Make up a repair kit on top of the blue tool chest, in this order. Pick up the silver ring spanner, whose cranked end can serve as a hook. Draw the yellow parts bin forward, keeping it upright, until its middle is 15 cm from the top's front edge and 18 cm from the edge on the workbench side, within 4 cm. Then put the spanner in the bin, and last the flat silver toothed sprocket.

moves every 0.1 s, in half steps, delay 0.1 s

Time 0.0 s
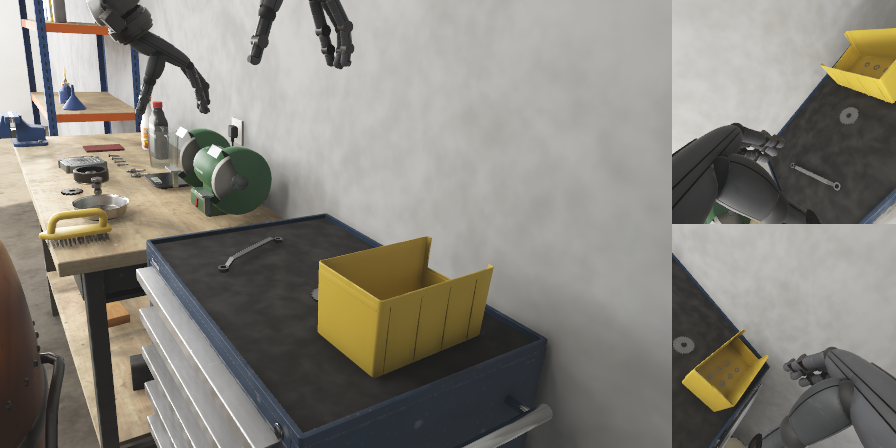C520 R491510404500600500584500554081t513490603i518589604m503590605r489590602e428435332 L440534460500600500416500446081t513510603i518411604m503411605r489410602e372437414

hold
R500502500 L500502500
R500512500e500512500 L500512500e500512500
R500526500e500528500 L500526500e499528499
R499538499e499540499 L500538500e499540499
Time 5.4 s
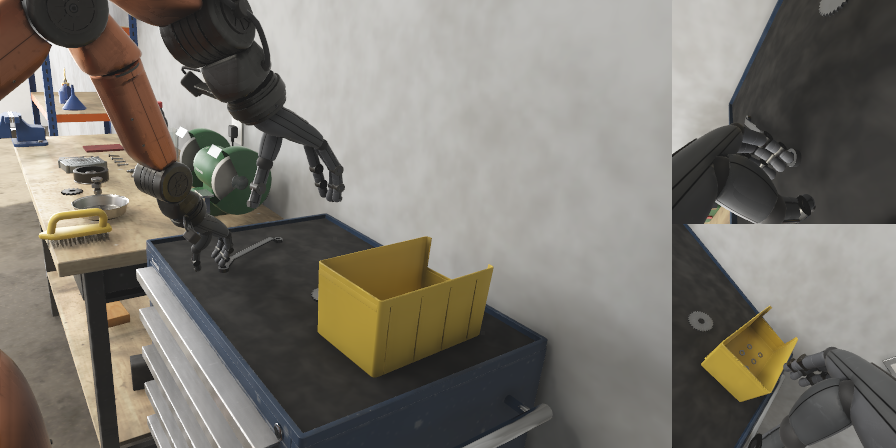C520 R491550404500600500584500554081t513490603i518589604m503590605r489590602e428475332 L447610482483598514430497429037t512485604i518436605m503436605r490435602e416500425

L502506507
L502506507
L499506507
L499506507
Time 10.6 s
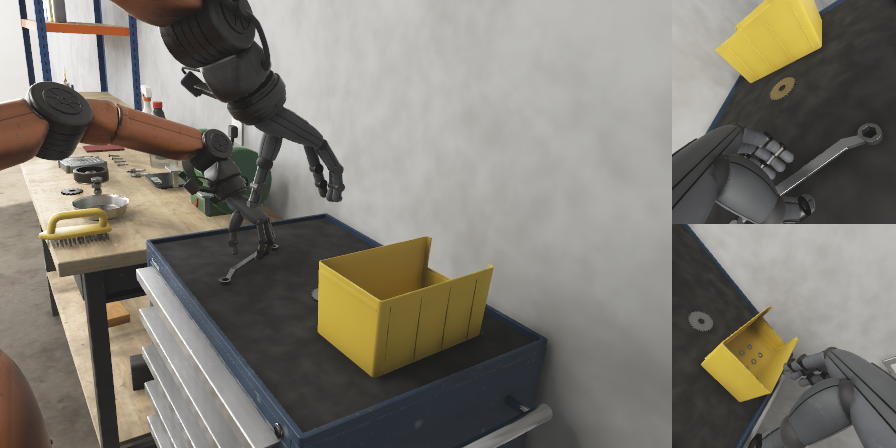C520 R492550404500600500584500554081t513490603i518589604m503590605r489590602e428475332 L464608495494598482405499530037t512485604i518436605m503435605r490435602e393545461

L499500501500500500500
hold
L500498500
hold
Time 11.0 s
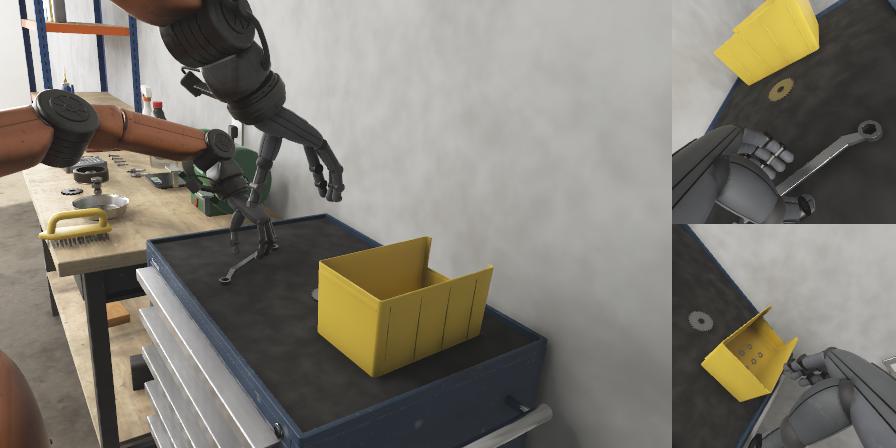C520 R491550404500600500584500554081t513490603i518589604m503590605r489590602e428475332 L464608496493598482405499531037t512485604i518436605m503435605r490435602e394545461

hold
hold
L499498499
hold
L501498499
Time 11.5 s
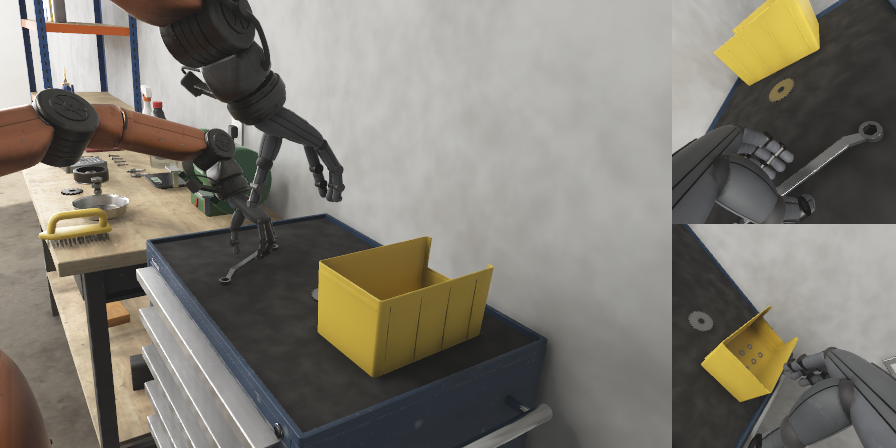C520 R492550404500600500584500554081t513490603i518589604m503590605r489590602e428475332 L464608495493598482405499531037t512485604i518436605m503435605r490435602e393545461

hold
hold
L500500500500502500500
L503502500501504499500
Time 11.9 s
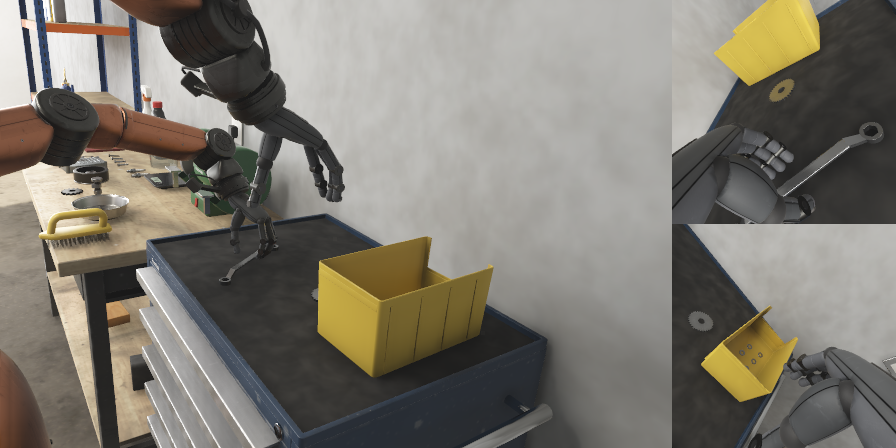C520 R492550404500600500584500554081t513490603i518589604m503590605r489590602e428475332 L464608495493598482405499531037t512485604i518436605m503435605r490435602e394545461

L506502500501504499500
L506500500500504500500
L503500500500504500500
L503502500
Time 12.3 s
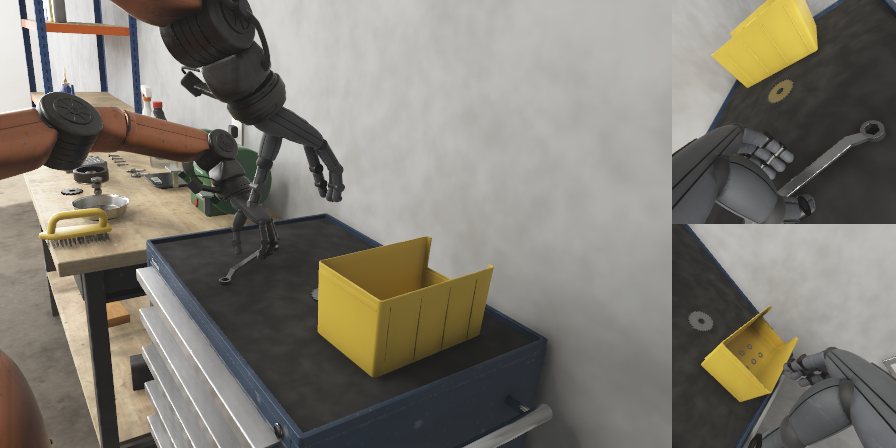C520 R492550404500600500584500554081t513490603i518589604m503590605r489590602e428475332 L465608495493598483406499534037t512485604i518436605m503435605r490435602e396547460

L503502500500504500500
L504502499
L506502500503504500500
L503502500
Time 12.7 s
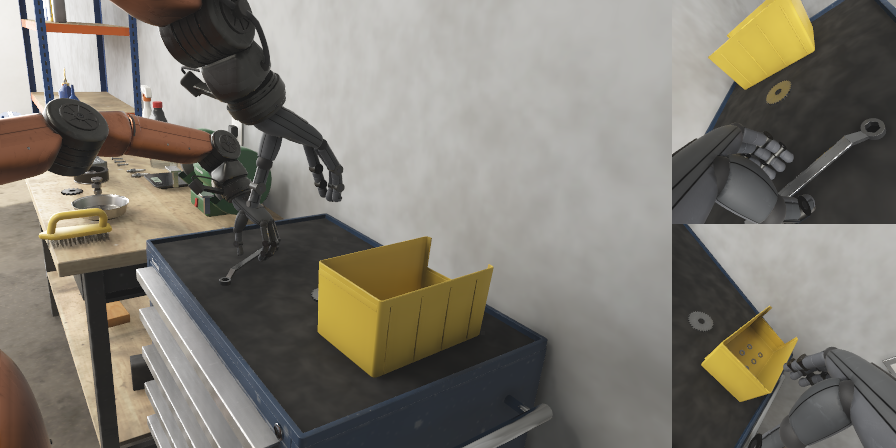C520 R492550404500600500584500554081t513490603i518589604m503590605r489590602e428475332 L466609495493598483407499536037t512485604i518436605m503435605r490435602e399549459

L503504500500504500500
L503508500
L503510500
L500510500
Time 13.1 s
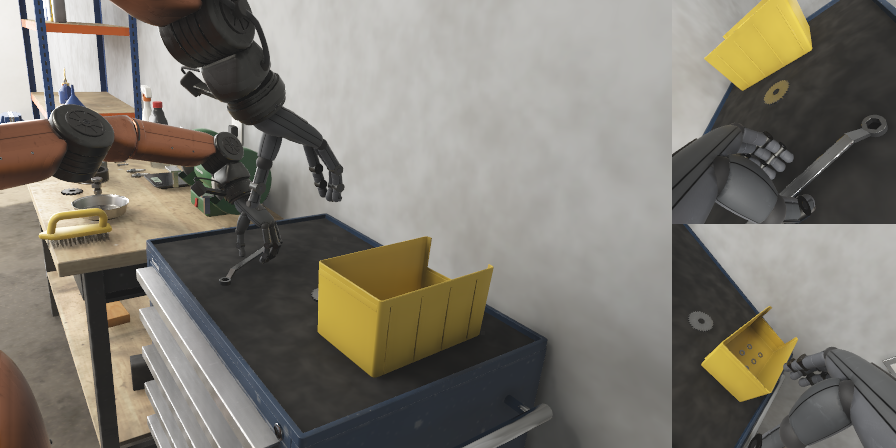C520 R492550404500600500584500554081t513490603i518589604m503590605r489590602e428475332 L466610496493598484408499539037t512485604i518436605m503435605r490435602e401551458

L499510499
L499510499
L500510500
L500500500
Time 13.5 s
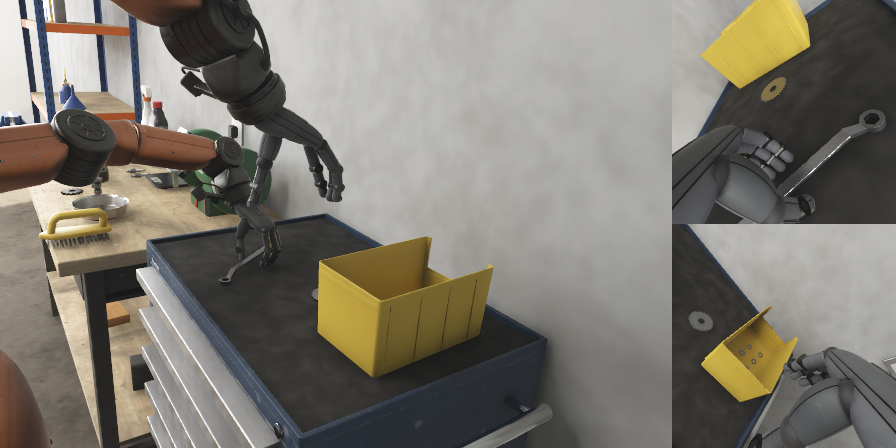C520 R491550404500600501584500554081t513490603i518589604m503590605r489590602e428475332 L466613496493598484408499539037t512485604i518436605m503436605r490435602e401553458

hold
hold
hold
hold
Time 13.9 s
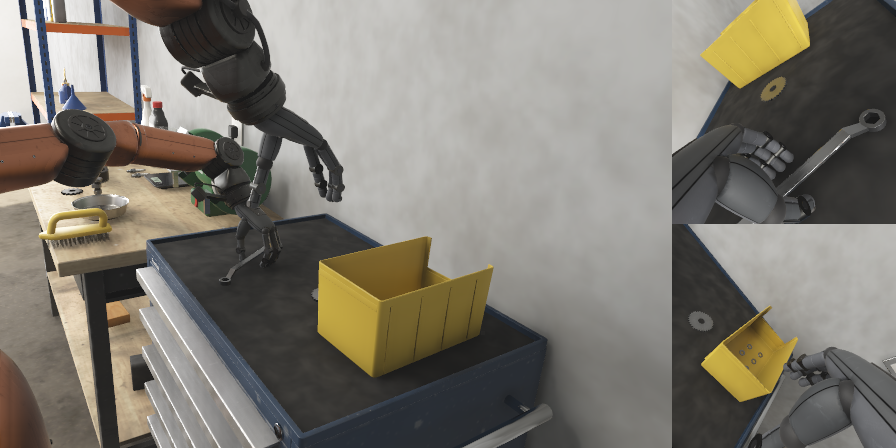C520 R491550404500600500584500554081t513490603i518589604m503590605r489590602e428475332 L466613496493598484408499539037t512485604i518436605m503436605r490435602e401552458

Lm501500500
Lt501498500i500502500m501502500r500503500
L497496500t501496500i500505500m500505500r500505500
L494492500r500505500
L494490500t500496500i500505500m500505500r500505500
L493490499i500504500m500505500r500505500
